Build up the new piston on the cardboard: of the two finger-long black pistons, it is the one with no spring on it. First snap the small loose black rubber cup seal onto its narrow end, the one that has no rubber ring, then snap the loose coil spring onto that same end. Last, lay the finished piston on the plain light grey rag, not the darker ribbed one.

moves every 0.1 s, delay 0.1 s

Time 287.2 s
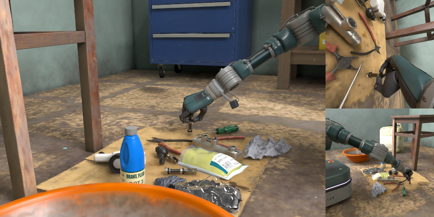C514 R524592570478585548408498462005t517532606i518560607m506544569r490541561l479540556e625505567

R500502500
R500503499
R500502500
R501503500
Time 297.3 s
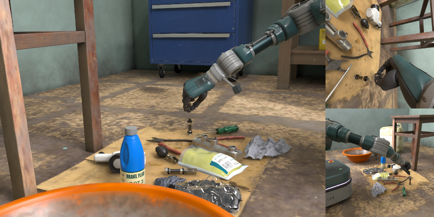C514 R523577566474582551411500455003t515534624i516559625m507545562r490542556l478541551e627496571

R503512505
hold
R500502500
R500499500
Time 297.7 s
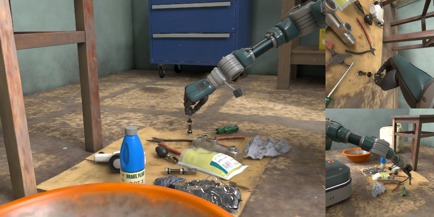C514 R524580570474582551411500454003t515534624i516559625m507545562r490542556l478541551e627497571

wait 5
R500501500
R499503500
R499505499
R499504499
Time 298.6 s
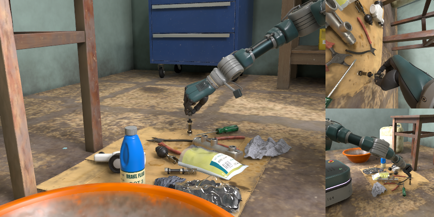C514 R524581570474582551411501454003t515534624i516559625m507545562r490542556l478541551e627498571

hold
hold
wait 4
R500500500
hold
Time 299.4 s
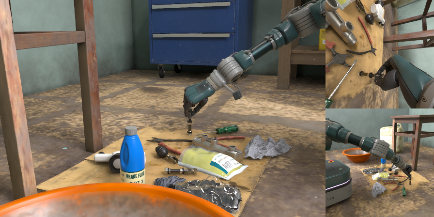C514 R524583570474582551411500454003t515534624i516559625m507545562r490542556l478541551e627499570

R500501500
R500501500
R500502500
R500502500
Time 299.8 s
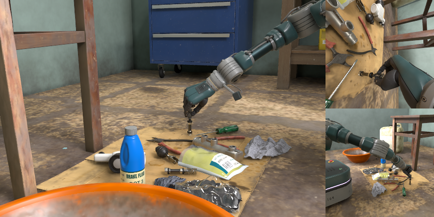C514 R524583570474582551411501454003t515534624i516559625m507545562r490542556l478541551e626499570

R500502500
R500502500
hold
hold
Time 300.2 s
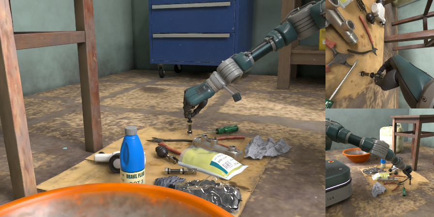C514 R524584570474582551411500454003t515534624i516559625m507545562r490542556l478541551e626500570

hold
R501501499
R501503499
R501505500
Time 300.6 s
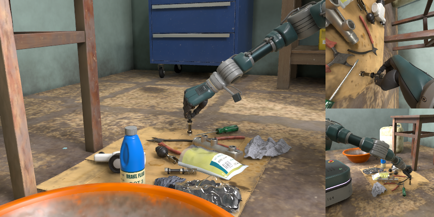C514 R524585570474582551411500454003t515534624i516559625m507545562r490542556l478541551e626500570

R500504500
R501503500
R501503500
hold
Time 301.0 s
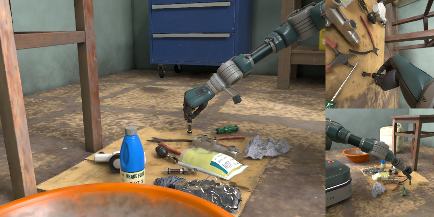C514 R524586570474582551411500454003t515534624i516559625m507545562r490542556l478541551e626501569

R501503501500499500500
hold
R502503501500500500500
hold
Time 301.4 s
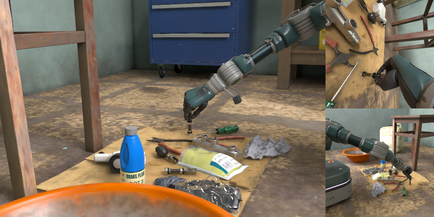C514 R524586570473582551412500453003t515534624i516559625m507545562r490542556l478541551e626501569

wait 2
R501501500
R501499500
R500497500
R500495500
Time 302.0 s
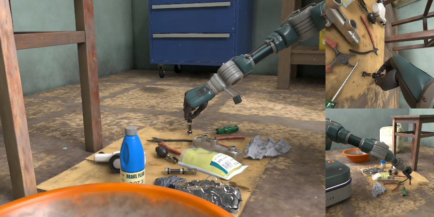C514 R524586570473582551411500454003t515534624i516559625m507545562r490542556l478541551e627501569

R500494500
R500494500
R500496499
hold
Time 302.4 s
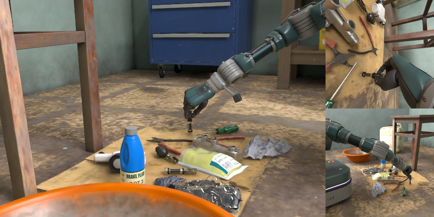C514 R524585570473582551411500454003t516534624i516559625m507545562r490542556l478541551e627500570

R500498500
hold
hold
hold
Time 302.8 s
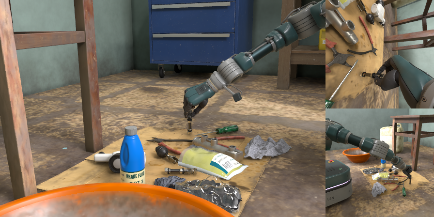C514 R524584570473582551411500454003t516534624i516559625m507545562r490542556l478541551e627500570

hold
hold
hold
R500493500
R500486499
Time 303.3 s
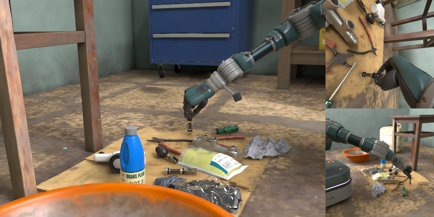C514 R524584570473582551411500454003t516534624i516559625m507545562r490542556l478541551e627500570

R500479499497499498500
R503477498494499496500
R508475495492499495500t501515496i503483494r500501499e498468508
R517479490491499494500
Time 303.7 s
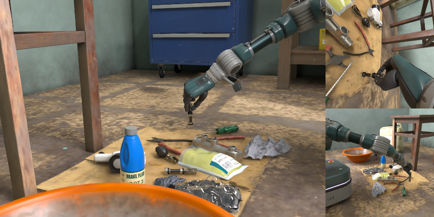C514 R525576569476585547412500453003t516534624i516559625m507545562r490542556l478541551e627494572

R524485485489498493500
R531493481487498492500
R535497477486498491500
R538499475485497490500
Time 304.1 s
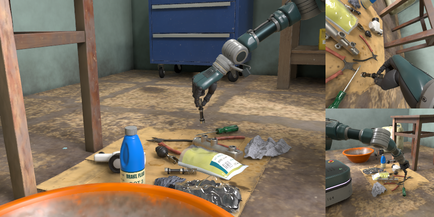C514 R535572562483593532413501451004t515533624i516559625m507545562r490543556l478541551e631483576

R540501474483497489500
R542501473482497489500
R543501472482497488500
R544502472483497488500
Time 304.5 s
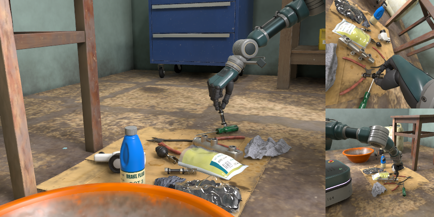C514 R552572551496599510415502447004t515533624i516559625m507545562r490543556l478541551e638479579

R543502472483497488500
R543503473483498489500e517505503
R540507474483498489500
R537513477483498489500
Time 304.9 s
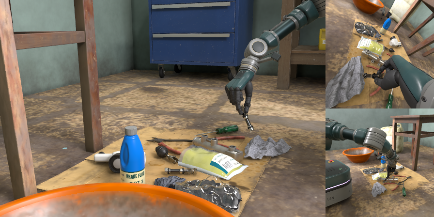C514 R567573541510599490417502444004t515533624i516559625m507545562r490543556l478541551e647481581

R526524484484497490500
R515533492486498491500
R504537498487498492500
R499534502489498493500
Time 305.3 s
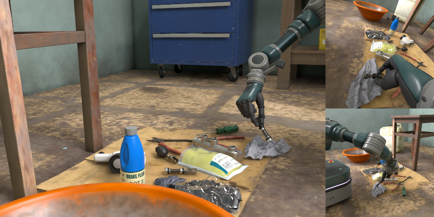C514 R579584533525591468420501441004t515533624i516559625m507545562r490543556l478541551e648488580

R496529505491499494500
R495525506493499495500t502516494e486531486
R495521506e492528487
R497518505e496522490
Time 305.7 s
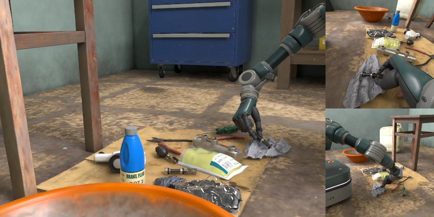C514 R578594535532585458421500439004t515533624i516559625m507545562r490543556l478541551e640500575

R498513503t502517494e498515493
R499510501e499512494
hold
R500501500
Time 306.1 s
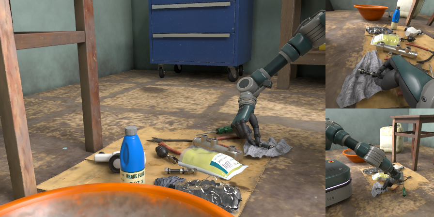C514 R577600536533584457421500439003t516534624i516559625m507545562r490543556l478541551e639507572

hold
R500500500500500500500
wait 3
Rt501517495
Rt500509497i501490496m500500502r500499502l500500501
Rt500494500i500506500m500499504r500499504l501497503
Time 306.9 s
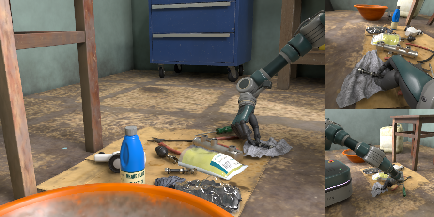C514 R577600536533584457421500439003t516534624i516559625m507545562r490543556l478541551e639508572

Rt499482500i499518500m500497508r500497507l501497506
Rt499480500i499520500m500499506r500499505l501499506
Rt499481500i499518500
Rt499487500i500512500m499501505r500500502l500501503
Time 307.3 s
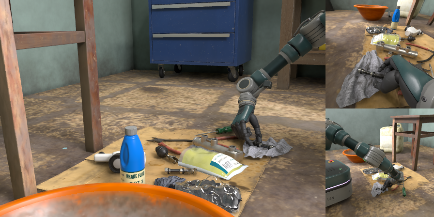C514 R577600536533584457421500439023t516520624i515573625m507543570r490540562l479539557e639508572

Rt499492500i500508500r500500502l500500502
Rm500500503r500500502
Rt499501500i500501500r500500502
Rt500511500i501491500m500500499r500499500l501500499
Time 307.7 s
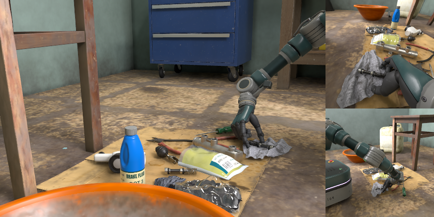C514 R577600536533584457421500439041t515509624i515586625m506544574r490541565l478539560e639508572

Rt501519499i501484499m500500497r500500497l501500497
Rt501521497i501482498
Rt499496500i499503500m500500501r500500502l500500501
R500499500r500500502l500500502
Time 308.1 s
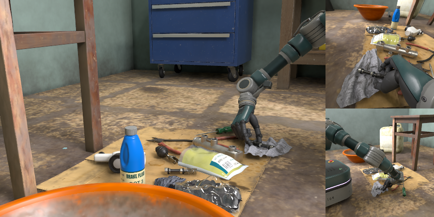C514 R577600536533584457421500439014t516527623i516570624m506544572r490540563l479539557e639508572

R500496500r500500502
R500493500t499494501i500504501m500500501r500500501
R499488500i500501500
R499484500t500499500
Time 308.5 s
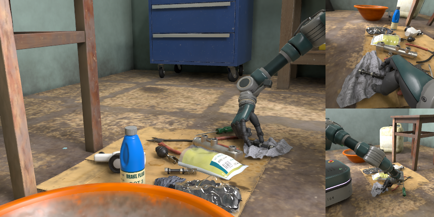C514 R577599536533584457421500439034t515513625i515580626m506544574r490540566l479539559e640507572

R499478501t500501500
R499473503
R497468505
R496465505
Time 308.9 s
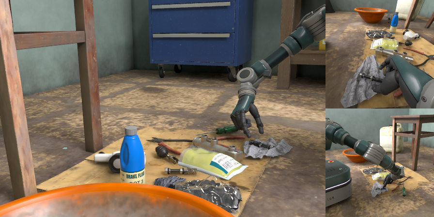C514 R577590537533584457421500439033t515514625i515580625m506544574r490540566l479539559e642502575

R495465506
R495467506e504484506
R496472506e502486505
R496477505
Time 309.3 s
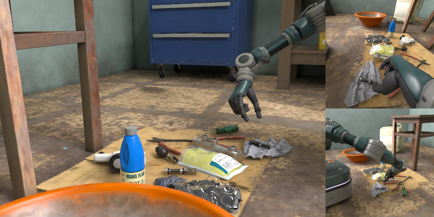C514 R574577539533584457421500439033t515514625i515580625m506544574r490540566l479539559e645496578

R498486503
hold
hold
hold
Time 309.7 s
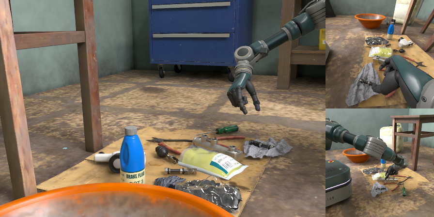C514 R574572540533584457421500439033t515514625i515580625m506544574r490540566l479539559e646492579

hold
hold
hold
hold
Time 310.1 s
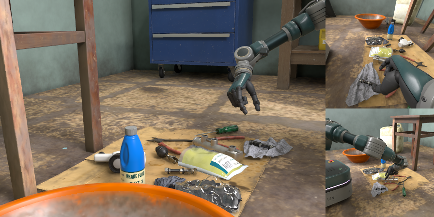C514 R574572540533584457421500439033t515514625i515580625m506544574r490540566l479539559e646493579

hold
hold
hold
hold
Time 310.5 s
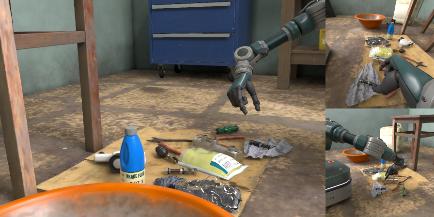C514 R574572540533584457421500439033t515514625i515580625m506544574r490540566l479539559e646493579

done
